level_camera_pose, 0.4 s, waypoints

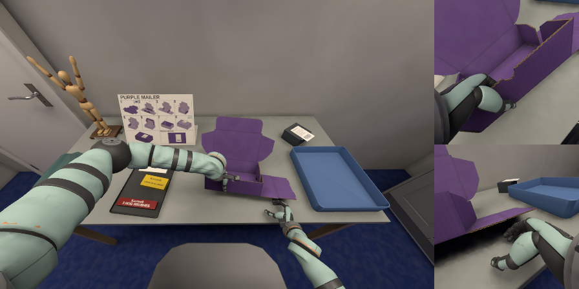R 236 663 229, -56 63 54, 75 10 66, 46, tips 13 10 104, 18 69 106, 4 68 105. L 34 610 288, 11 89 -44, -16 -42 -89, 0, tips 13 -34 105, 17 -43 105, 6 -43 104. Base. Head 0 45. Camera 685, 0 74 67, 100 0 0
R559666307444563554575510566046t500500500i500500500m500500500 L508652322511589456484458411000t500500500i500500500m500500500 B500500500 E500500

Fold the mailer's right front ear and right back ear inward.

R559666310444563554575510566046i500501500 L508652322511589457484458410001t503470484i500516492m498511495 E500501
